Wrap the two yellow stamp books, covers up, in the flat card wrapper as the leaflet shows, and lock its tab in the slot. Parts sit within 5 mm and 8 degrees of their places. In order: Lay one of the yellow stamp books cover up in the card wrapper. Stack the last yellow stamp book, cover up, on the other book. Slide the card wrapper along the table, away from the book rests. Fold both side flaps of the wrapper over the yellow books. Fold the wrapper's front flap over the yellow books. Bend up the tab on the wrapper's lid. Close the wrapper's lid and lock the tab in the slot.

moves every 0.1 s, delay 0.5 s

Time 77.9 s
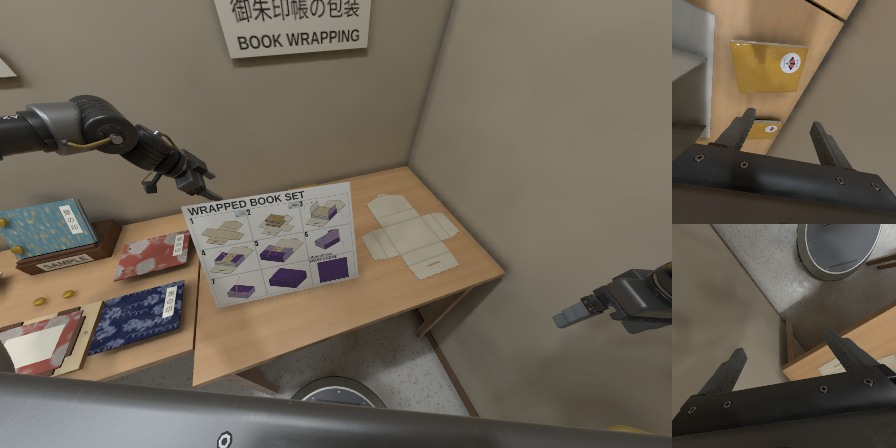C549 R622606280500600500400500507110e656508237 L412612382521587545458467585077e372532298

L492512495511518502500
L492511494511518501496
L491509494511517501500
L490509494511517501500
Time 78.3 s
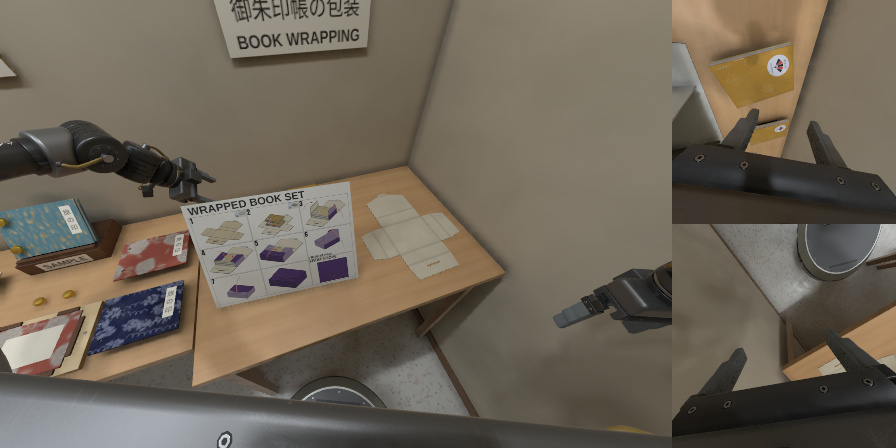C549 R622606280500600500400500507110e656508237 L408618383530581550482454587068e366540294

L491509494512517501500
L491510494512517501500
L492510494512518501500
L492511494512517502500e497517496
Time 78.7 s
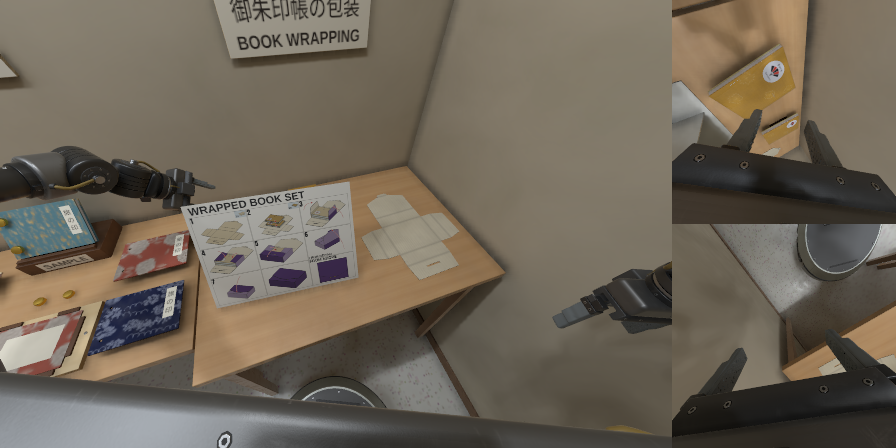C549 R622606280500600500400500507110e655508237 L405623381541575552504441581060e362545289

L493513494512517502500
L494516494511517502500
L496519497511517501500
L499525498511517501500
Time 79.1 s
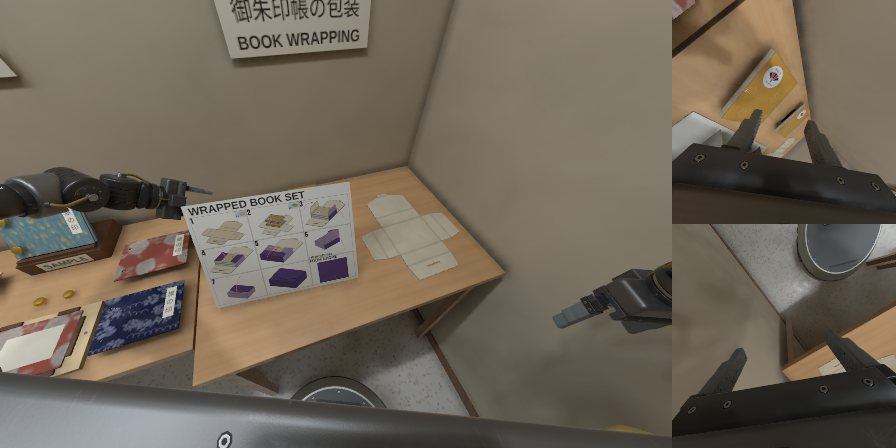C549 R622606280500600500400500507110e656508237 L401626379552567553523430567060e360549285

L501526499510514501500
L503523500507510501500
L503518501504506501500
L503513501502503501500
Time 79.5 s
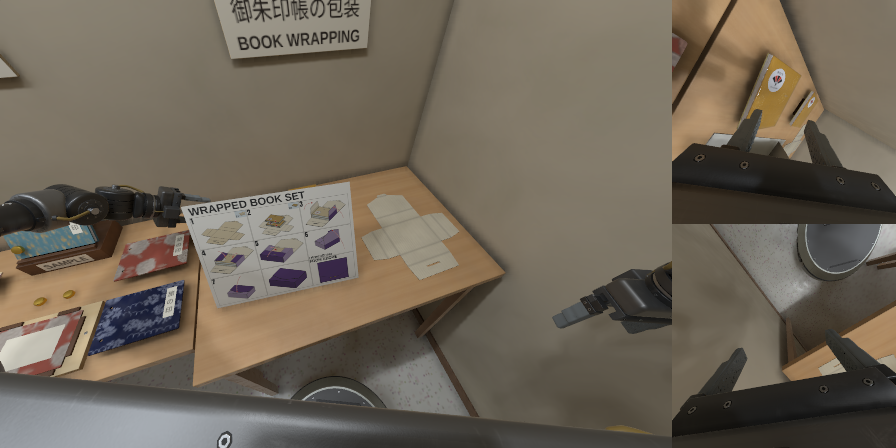C549 R622606280500600500400500507110e656508237 L399632376563561549538421548060e360555284

L503508501501502500500
hold
L501500500500500500500
hold
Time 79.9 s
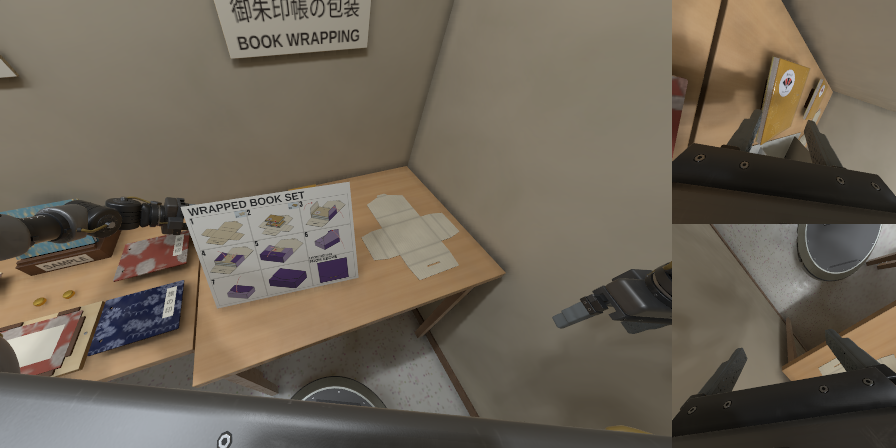C549 R622606280500600500400500507110e656508237 L399641376570556544547417531060e363563289

hold
L504504502
L508509504
L511513505
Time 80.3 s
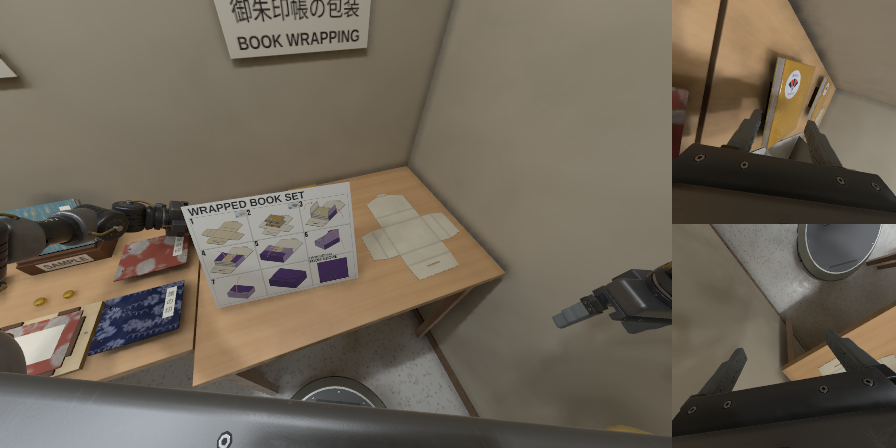C549 R622606280500600500400500507110e656508237 L400644376571556543548417529060e365567291

L511514506
L512511506
L513509506
L511505506
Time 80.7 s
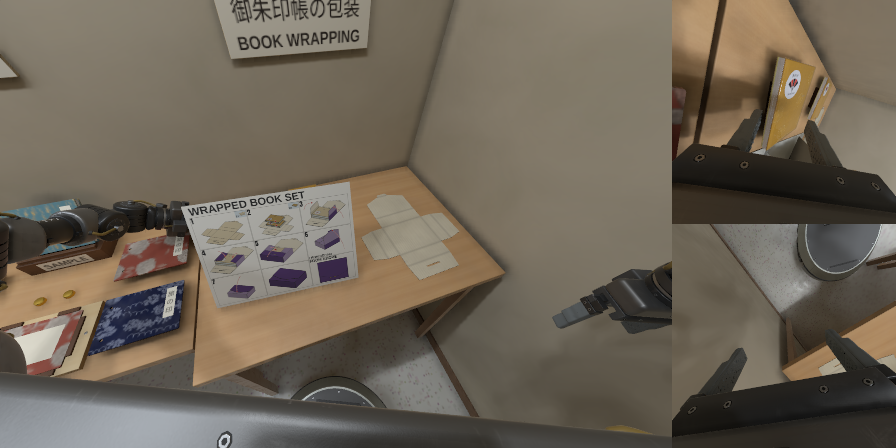C549 R622606280500600500400500507110e656508237 L401645377571556543548417529060e366567291

L509503505
L507501504
L506500503500500500484
L504498502
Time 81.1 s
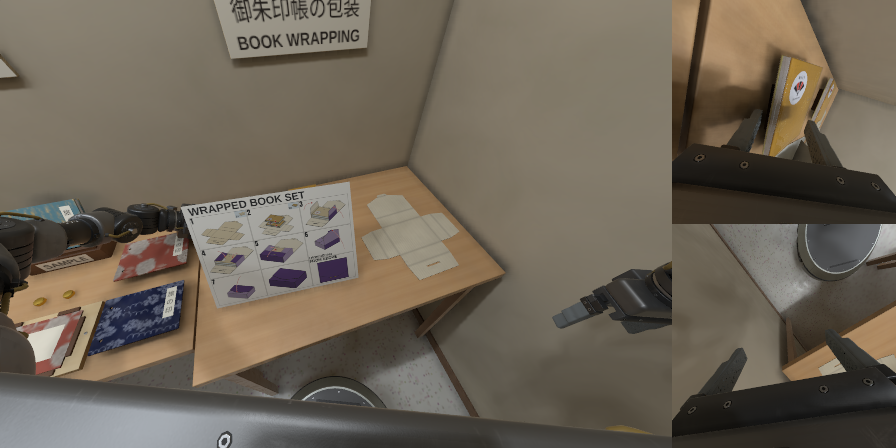C549 R622606280500600500400500507110e656508237 L405650379571556543548417529060e369571294

L502496502500500500471
L502495501
L503494501500500500478
L504492502
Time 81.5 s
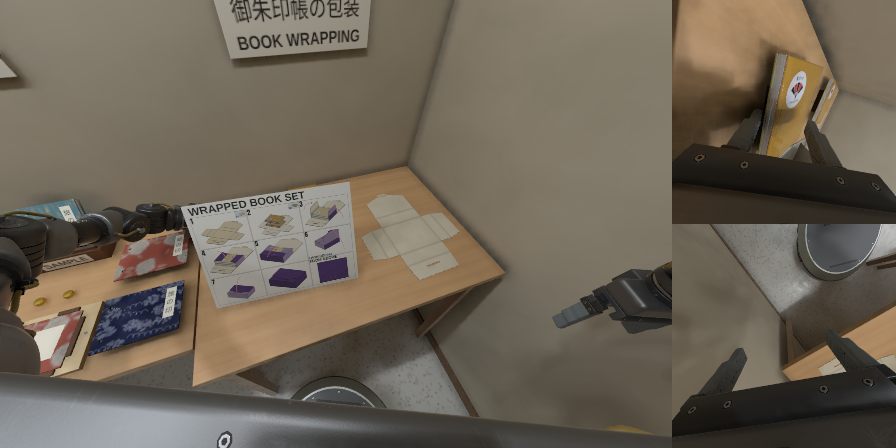C549 R622606280500600500400500507110e656508237 L409651381571556543548417529060e371572296

L504490502500500500490
L504488503500500500490
L504488502500500501490
L505486503500500501490
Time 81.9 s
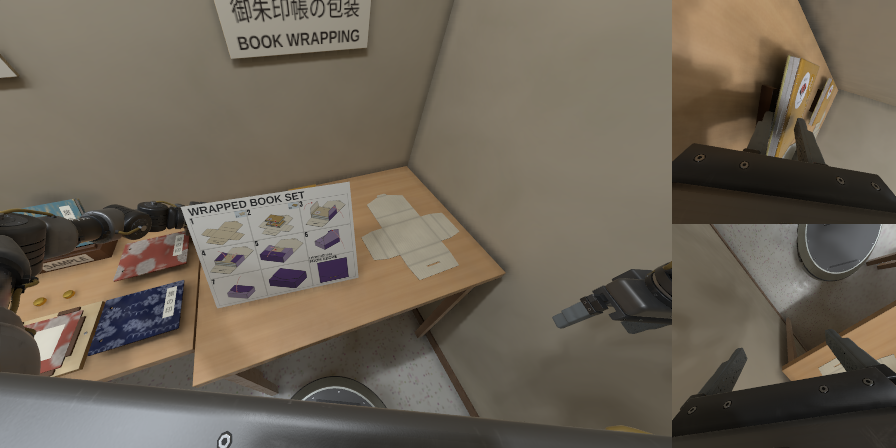C549 R622606280500600500400500507110e656508237 L410650382571556543548417529025e371571297

L504483503500500501491
L503480502499500500492
L503475502500500500492
L502472500500500500492
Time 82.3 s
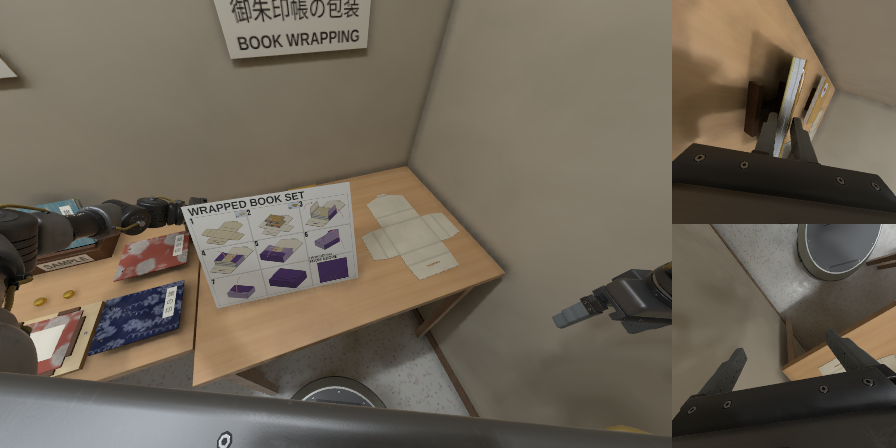C549 R622606280500600500400500507110e655508237 L412646383571555543547417529019e370569297

L501468500
L500463497e491475492
L500459492
L499464485
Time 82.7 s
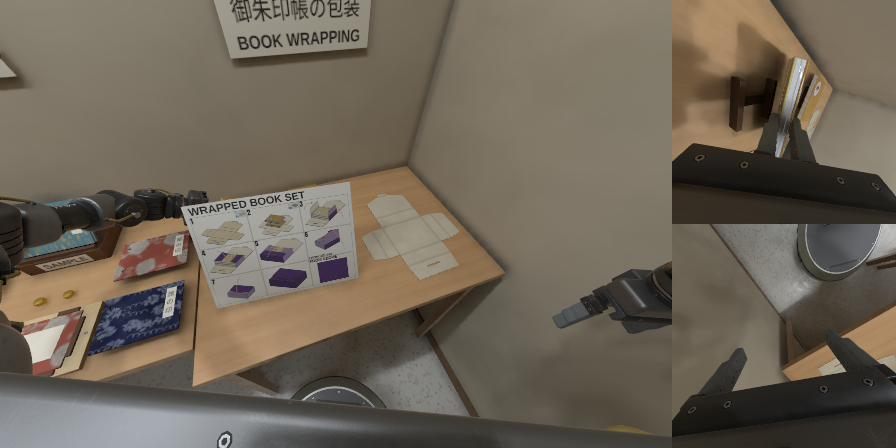C549 R622606280500600500400500507110e656508237 L413639384571556543548417530016e369564296

L500474480
L500492482
L500504489
L500508495
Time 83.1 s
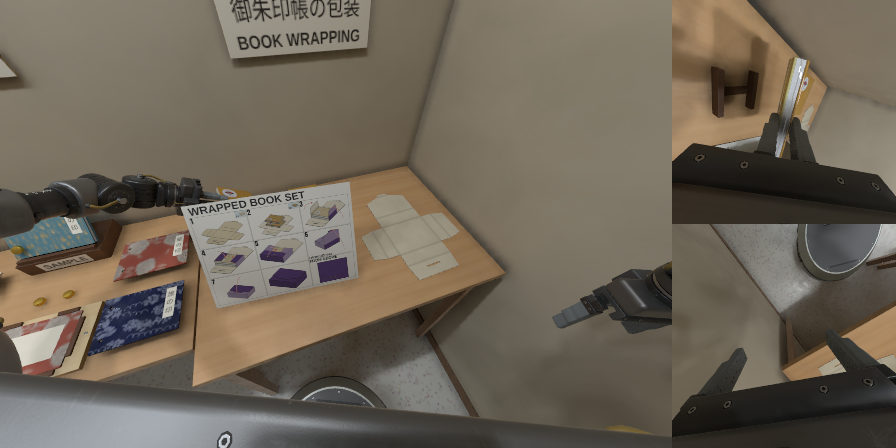C549 R622606280500600500400500507110e656507237 L413626383570557543548418530016e366556294

hold
hold
hold
hold
